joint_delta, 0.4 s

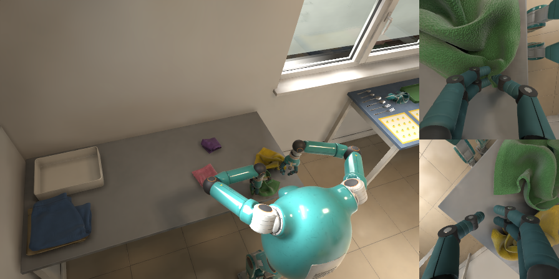R joints 63 56 -59 115 82 -89 17, 373 -163 79, -9 8 -99, 63 77 1, 15, tips 0 -17 145, 12 16 146, -12 15 146. L joints 68 41 -75 115 -113 81 -106, 347 55 22, 3 -8 -100, -97 23 -4, 0, tips 0 13 145, 12 -5 146, -12 -3 146. Torso joints 487. Base. Camera -417 714 1567, 60 -26 -76, -32 -95 7

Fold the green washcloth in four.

R496472485521452513533501t500500500i500501500m500500500 L449562544530515423503500t500472483i500521489m500522487
